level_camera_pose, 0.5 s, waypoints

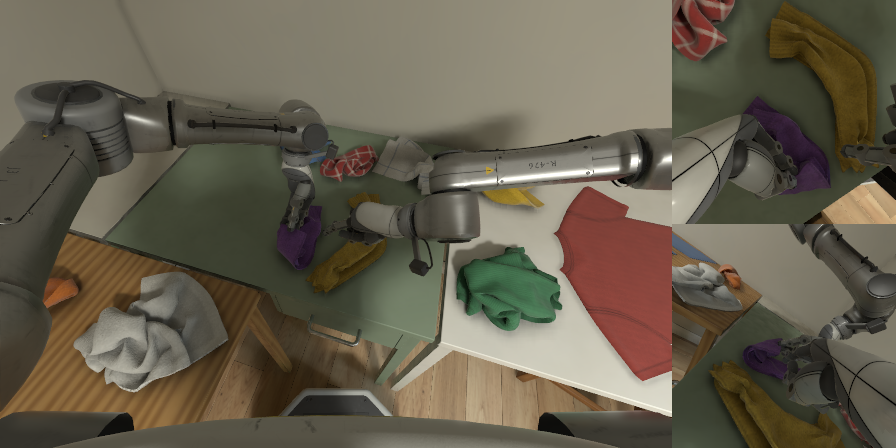R 43 538 343, -21 97 12, -85 -24 47, 0, tips 27 86 102, 31 119 131, 5 43 70, -11 41 64. L -100 548 400, -28 51 -81, -17 -86 -48, 0, tips 17 -40 135, 26 -51 135, 9 -53 136, -11 -52 131. Base. Head 0 53. Camera 1388, 0 80 59, 100 0 0
R511634336479597512415476547000t500500500i500500500m500500500r500500500 L475637350472551419483414452000t500500500i500500500m500500500r500500500 B500500500 E500500

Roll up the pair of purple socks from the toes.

Rt500500501m500500499 L476641353473556422481417447000t506458478i492521489m496514492
